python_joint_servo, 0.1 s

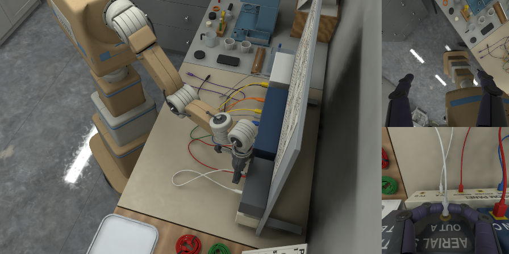R joints 11 41 82 71 -12 -109 -106, 109 -764 159, 3 -6 -100, 84 54 -1, 6, tips 0 -11 129, 0 11 130. L joints 161 -3 -147 73 -83 82 -141, 358 198 556, 0 0 -100, 0 -100 0, 126, tips 0 75 146, 0 -74 147. Torso joints 580. Base. Camera -298 -1099 1177, 31 48 -82, 82 -57 -3
right.servo_j([0.199, 0.718, 1.425, 1.233, -0.207, -1.911, -1.844])
right.gripper.move(0.006)
right.move_thumb(0.000, -0.011, 0.129)
right.move_index(0.000, 0.011, 0.130)
left.servo_j([2.803, -0.053, -2.560, 1.270, -1.451, 1.426, -2.452])
left.gripper.move(0.126)
left.move_thumb(0.000, 0.075, 0.146)
left.move_index(0.000, -0.074, 0.147)
torso.move(0.580)
base.move(0.000, 0.000, 0.000)

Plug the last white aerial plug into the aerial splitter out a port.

right.servo_j([0.201, 0.723, 1.424, 1.226, -0.207, -1.906, -1.843])
right.gripper.move(0.000)
right.move_thumb(0.000, 0.004, 0.118)
right.move_index(0.000, -0.014, 0.111)
left.servo_j([2.803, -0.054, -2.561, 1.269, -1.450, 1.426, -2.452])
